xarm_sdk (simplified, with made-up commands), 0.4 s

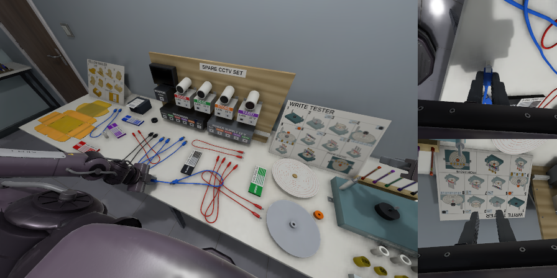R 553 -355 317, 76 20 -61, -25 97 0, 26. L 310 401 39, 39 -10 -91, 89 31 35, 12. Base. Head 24 46. Camera 126 33 653, 63 28 -72, 41 -91 0
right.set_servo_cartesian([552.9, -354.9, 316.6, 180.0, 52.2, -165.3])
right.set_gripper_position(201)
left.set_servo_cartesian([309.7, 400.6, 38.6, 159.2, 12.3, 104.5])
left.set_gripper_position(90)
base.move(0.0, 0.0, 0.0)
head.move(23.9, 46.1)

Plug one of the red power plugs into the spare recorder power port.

right.set_servo_cartesian([553.3, -355.1, 316.4, 180.0, 52.1, -165.3])
left.set_servo_cartesian([297.8, 443.4, 33.3, 151.7, 10.7, 96.2])
left.set_gripper_position(1)
